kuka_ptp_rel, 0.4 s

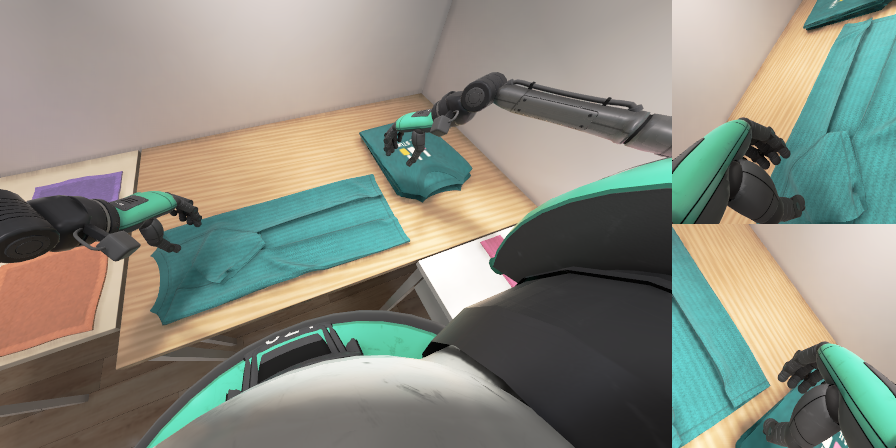R joints 27 84 -36 109 86 -44 -7, 458 -345 168, -1 1 -100, 88 47 0, 46, tips 15 17 124, 21 77 125, 4 77 125, -12 78 121, -28 79 109. L joints 67 79 -80 132 61 -47 24, 394 182 173, 1 0 -100, -80 59 -1, 45, tips 15 -16 125, 21 -77 126, 4 -77 125, -12 -78 122, -27 -79 110. Torso joints 332. Base. Head -20 56. Camera 86 -24 573, 49 -19 -85, -34 -94 2

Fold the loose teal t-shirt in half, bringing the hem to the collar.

R: PTP_REL {A1 5.25, A2 -6.63, A3 -2.13, A4 -6.48, A5 3.56, A6 -4.96, A7 -12.39}
R: GRIP(45.6)
L: PTP_REL {A1 -0.42, A2 -8.48, A3 -0.18, A4 0.24, A5 -3.34, A6 -3.49, A7 1.58}
L: GRIP(45.2)
SET_torso({t1 -0.8})
